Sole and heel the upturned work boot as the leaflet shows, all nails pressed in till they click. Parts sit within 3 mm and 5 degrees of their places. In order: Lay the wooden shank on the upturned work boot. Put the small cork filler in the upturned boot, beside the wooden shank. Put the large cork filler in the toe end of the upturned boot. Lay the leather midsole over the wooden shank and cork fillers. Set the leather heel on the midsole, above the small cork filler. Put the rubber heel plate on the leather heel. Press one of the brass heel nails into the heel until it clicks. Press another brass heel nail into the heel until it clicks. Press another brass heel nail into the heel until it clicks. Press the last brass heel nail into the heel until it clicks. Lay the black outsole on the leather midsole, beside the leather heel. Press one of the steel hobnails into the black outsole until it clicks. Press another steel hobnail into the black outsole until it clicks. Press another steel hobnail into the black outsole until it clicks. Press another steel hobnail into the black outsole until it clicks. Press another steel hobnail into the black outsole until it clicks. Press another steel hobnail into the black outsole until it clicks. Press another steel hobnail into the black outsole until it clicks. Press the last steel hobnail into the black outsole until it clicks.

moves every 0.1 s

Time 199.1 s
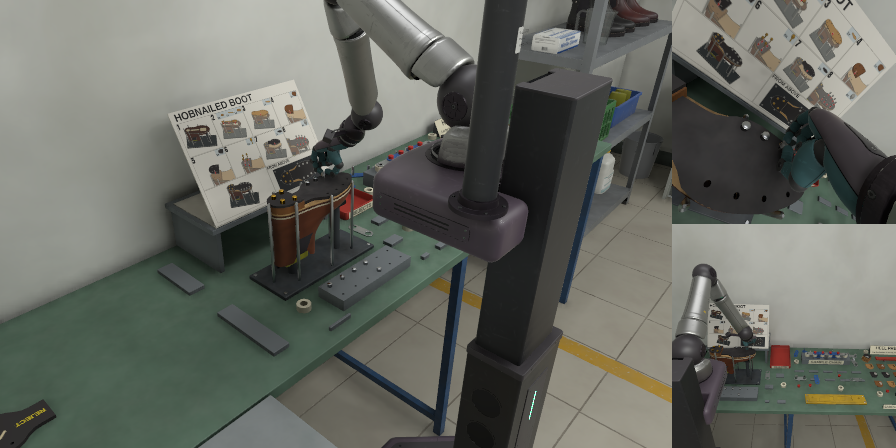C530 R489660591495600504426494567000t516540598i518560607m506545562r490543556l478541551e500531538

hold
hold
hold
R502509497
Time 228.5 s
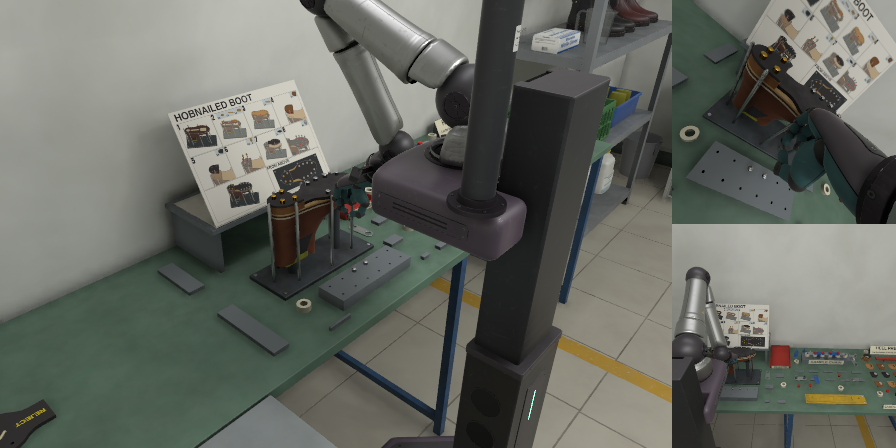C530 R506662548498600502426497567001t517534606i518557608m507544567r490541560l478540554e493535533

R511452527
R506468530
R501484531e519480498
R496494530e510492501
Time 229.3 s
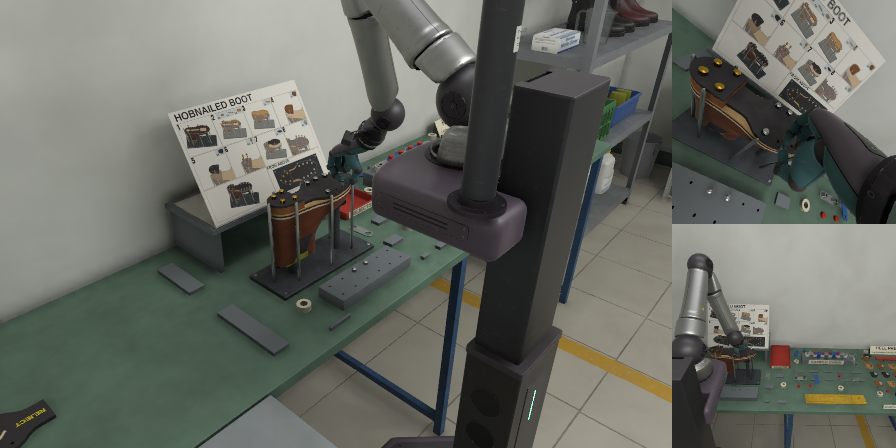C530 R500653569498600502426497567001t517534606i518557608m507544567r490541560l478540554e506519533

R486504515
hold
hold
R500499500501500501500
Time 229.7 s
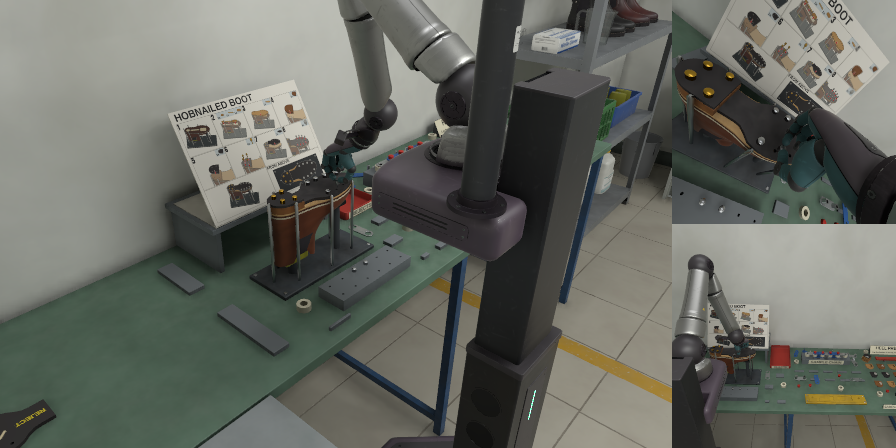C530 R497654572498600502426497567001t517534606i518557608m507544567r490541560l478540554e505520534

hold
hold
hold
R501502500
R501504500
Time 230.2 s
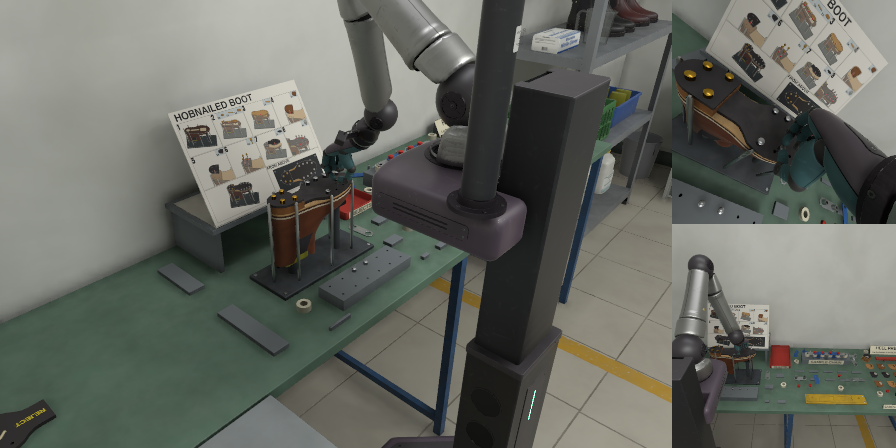C530 R497654572497600502426496567001t517534606i518557608m507544567r490541560l478540554e505521534

R501505500
R501505500
R501504499
R501503499
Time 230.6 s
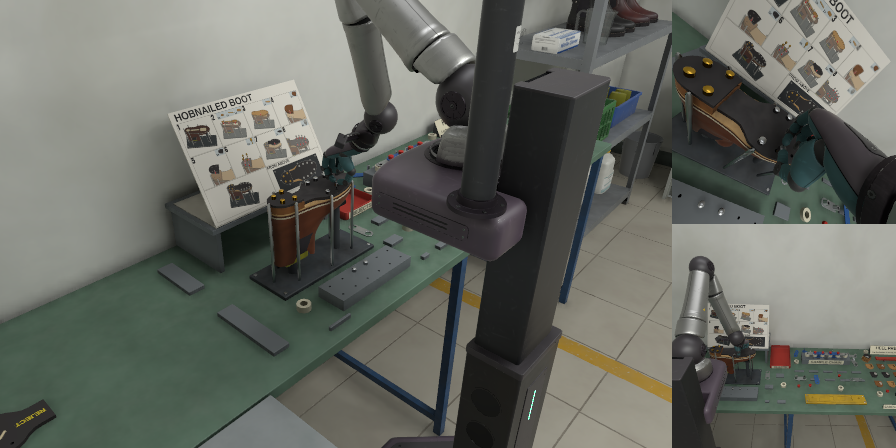C530 R497656572497600503426496567001t517534606i518557608m507544567r490541560l478540554e504522535

hold
hold
Ri501497498
Rt500502499
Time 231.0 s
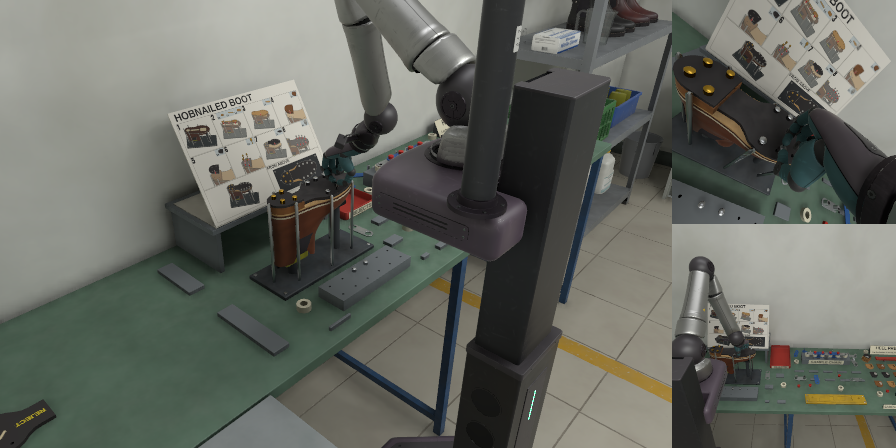C530 R497656572497600503426496567001t517534606i519557608m507544567r490541560l478540554e504523535

Ri501496498m500500499r500501499l500500499
Rr500501498
Rt501508496i502490495r500501499
Rt502517491i503483489l501500500
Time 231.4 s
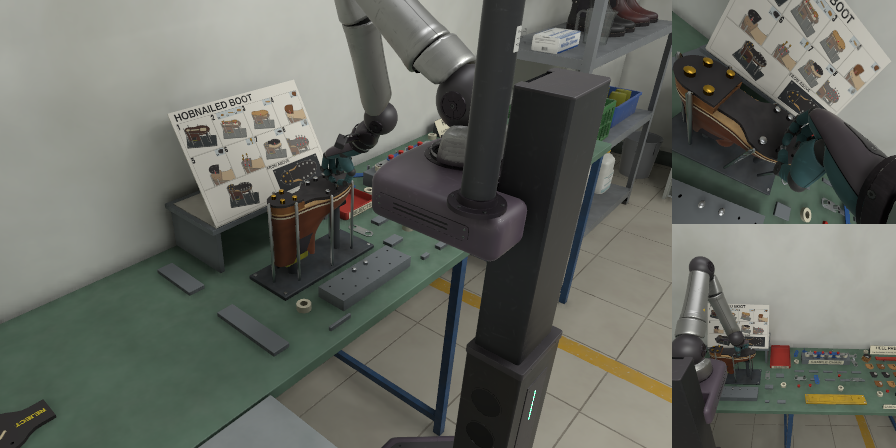C530 R497656572497600503426496567001t517534606i520557608m507544566r490542559l478540554e504523535

R501502499t503524484i504477482m500500499r500500499l501501499
R502504499m500501498r500501498l500501498
R502506499t505525483i505476481m500501497
R502508499r500501498
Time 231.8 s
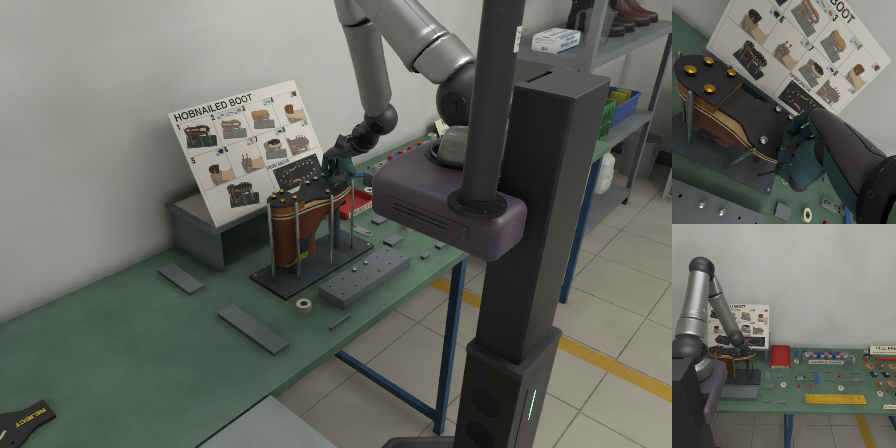C530 R497657572497600502426496567001t516534607i519556608m507545564r490543557l478541552e503523535

R502510500t505526482
R502512499
R502514499
R502517499i506476483m500500499l500500499
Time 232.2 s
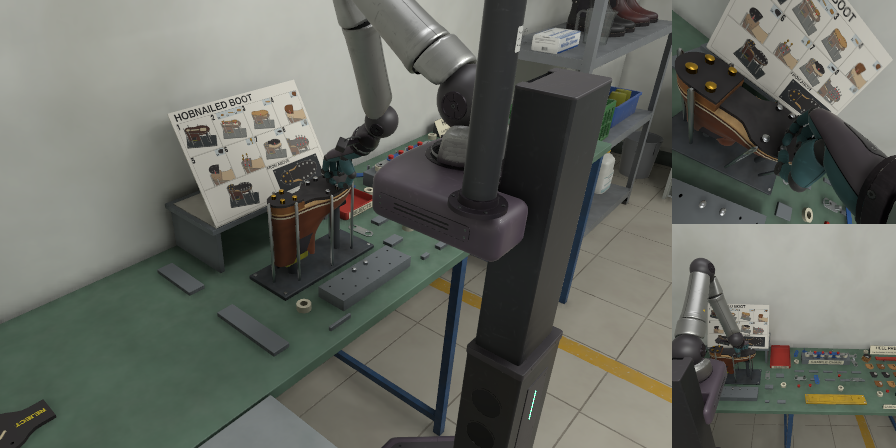C530 R497658572496600503426495567001t517534607i519556607m507545563r490543556l478541552e502525536

R502515499
hold
hold
R503513499
hold
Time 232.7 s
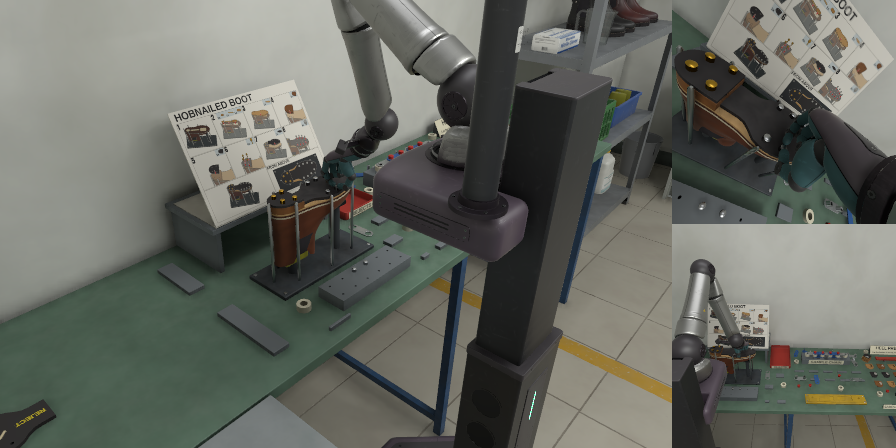C530 R497659572496600503426495567001t517535605i518558607m507545562r490543556l478541551e502526536

R503513499
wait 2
R502507499
R501502500t503519489i504480488
R501500500t501507497i501492497
R501497500t500499500i500501500
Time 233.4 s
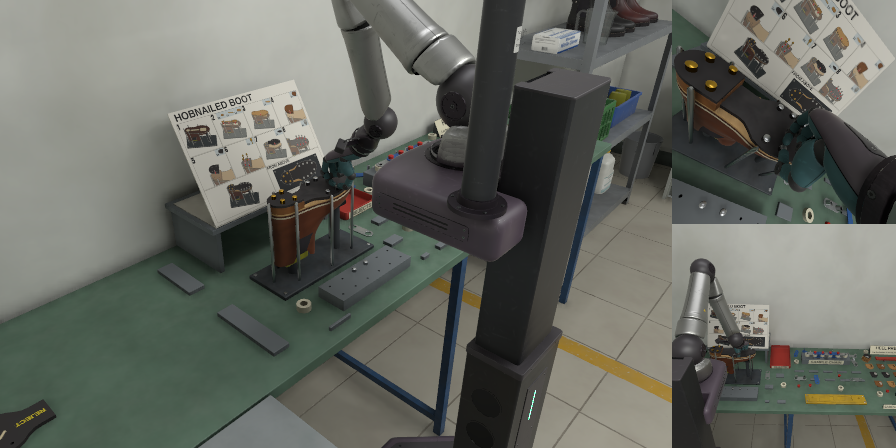C530 R497659572497600503426496567001t517535606i518557608m507545562r490543556l478541551e503525536

R502488499t500497500i500503500
R503478497t500495500i499505500
R508478490t500497500i499505500m500500501r500500501l500500501e508479486
R514487481m500499505r500498503l501499504
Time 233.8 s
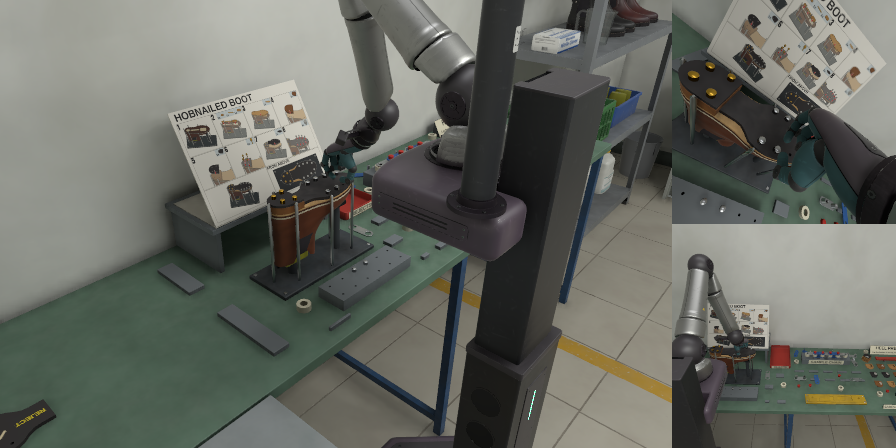C530 R498653570497600503426496567008t516530606i518562608m507545563r490543557l477541551e505520533

R522504469t501500500i500502500m500499506r500497504l501497504
R528517461m500500506r500497504l501499504
R531529456m500500506r500499506l500500503
R529537457m500500505l500500503
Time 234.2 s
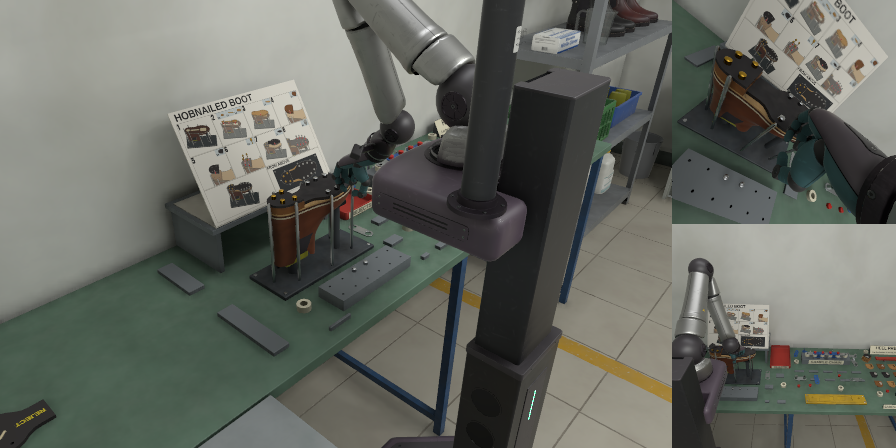C530 R507659558497600502426496567008t517530606i518564608m507544572r490540563l478540557e502525534

R522547464t500500501
R514556472m500500502r500500502l501500502e473578523
R505562483
R499565490l501500501
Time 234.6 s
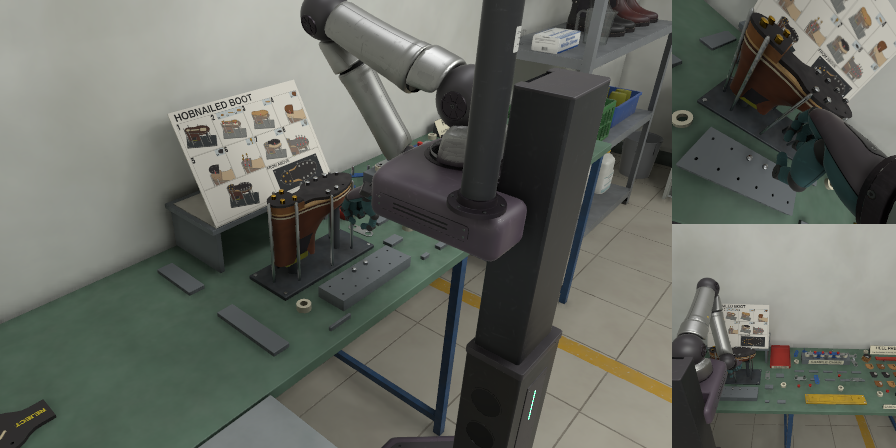C530 R511677549497600502426496567008t517530607i518564608m507544574r490540566l479539559e493549542

R495564495
R495561497
R495550498
R496536498
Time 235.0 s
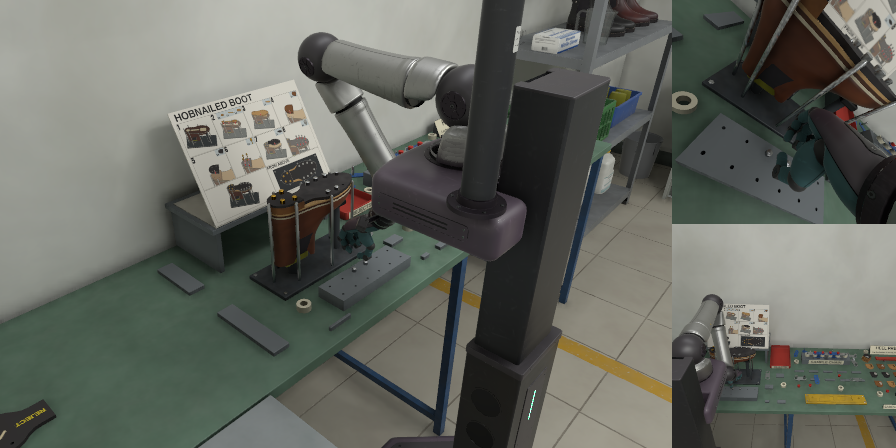C530 R509696548497600502426496567008t517530607i518564608m507544574r490540566l479539559e491570545

R498520499
R499509499
hold
hold
hold
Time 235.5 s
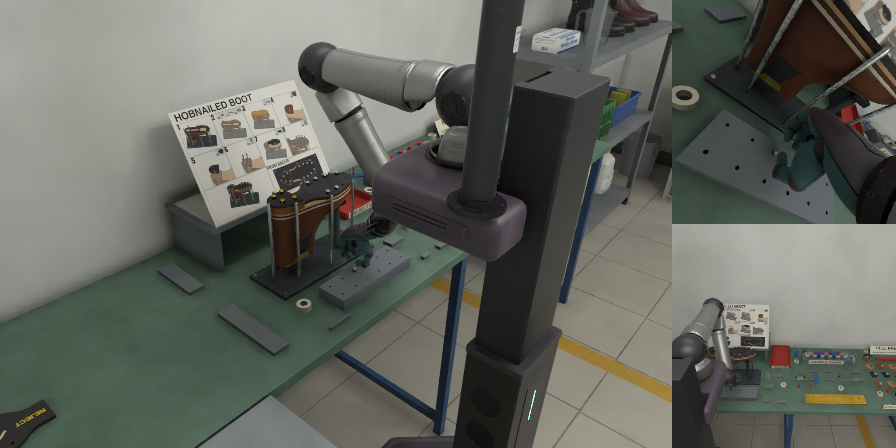C530 R508700548497600502426496567008t517530607i518564608m507544574r490540566l479539559e490575545

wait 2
R502506500
R502512500
R502515500
R501513500t500505500i500495500e497512497
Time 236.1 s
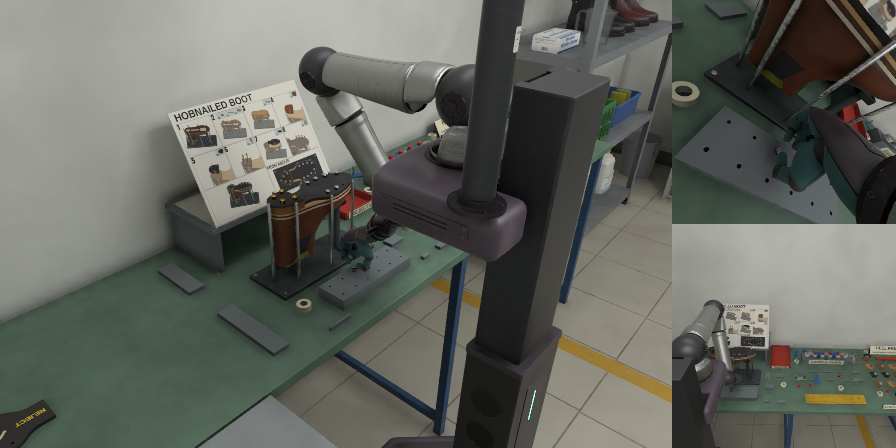C530 R509703548497600502426496567008t517530607i518564608m507544574r490540566l479539559e491578546

R501509500e498508498
Ri500495500
R501502500i500495500
Rt500496500i500495500
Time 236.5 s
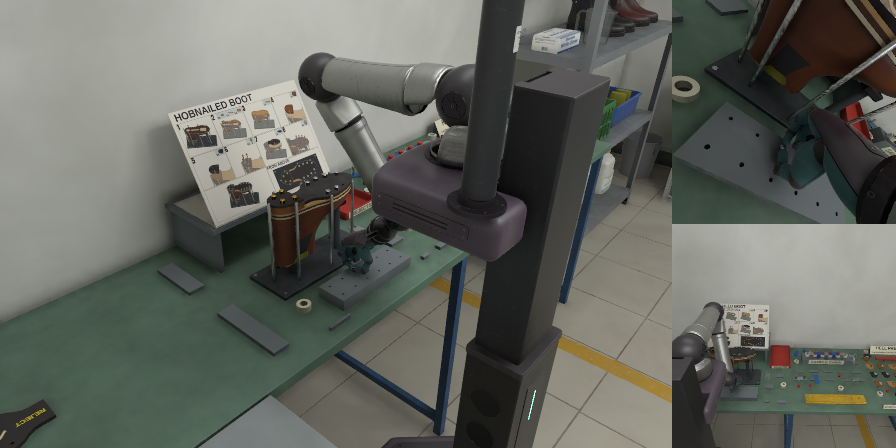C530 R509705548497600502426496567001t517535607i518558608m507544574r490540566l479539559e490580545

Rt500498499i500499499
Rt501502498i501498498m500500498r500501498l500500499
Rt501504498m500500497r500500497l500500497
Rt500504499i500498499m500500497r500500497
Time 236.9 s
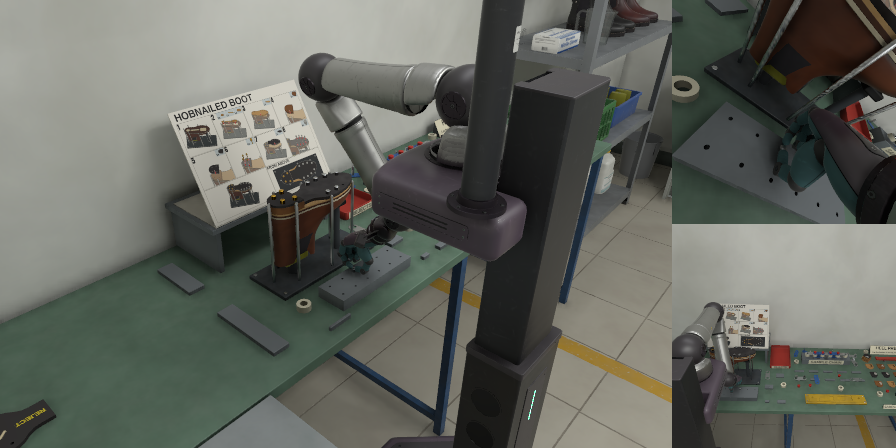C530 R509705548497600502426496567002t518534605i519557607m507544572r490540564l479539558e491580545

Rt500503499i500497499m500500497r500500497l501500498
R501498500m500500497r500500497l501501498
R501487500m500500497r500500497l500501498
R501472500m500500497r500500497l500500498
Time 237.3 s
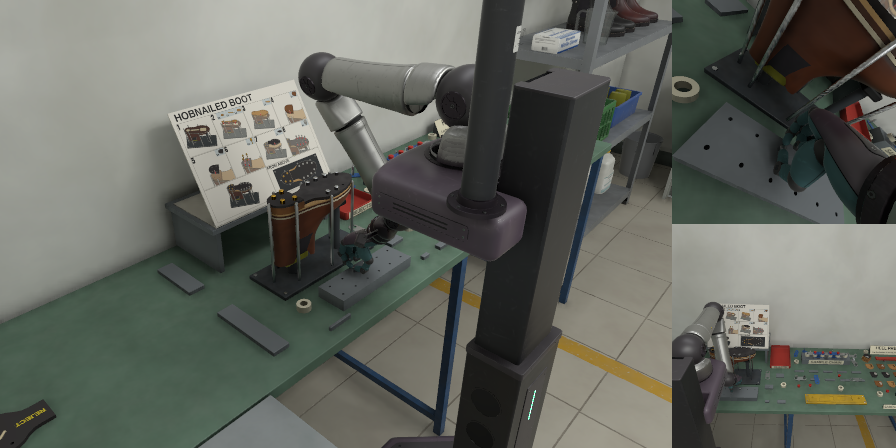C530 R509705548497600502426496567001t518534606i519557608m507544569r490540561l479540555e490579545

R501453501i501496499m500500497r500501498l500500498
R502440502
R505434507t500504498m500501498r500501499l500501499
R508432512
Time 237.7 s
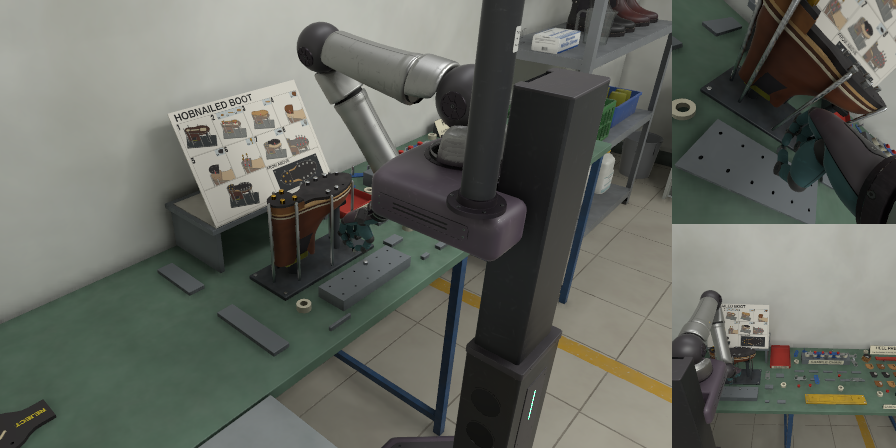C530 R509687549497600503426496567001t518534606i519557608m507544565r490541559l479540553e491562544

R510432516i500496498r499501499e517423489
R510432517
R510434519
R509438521
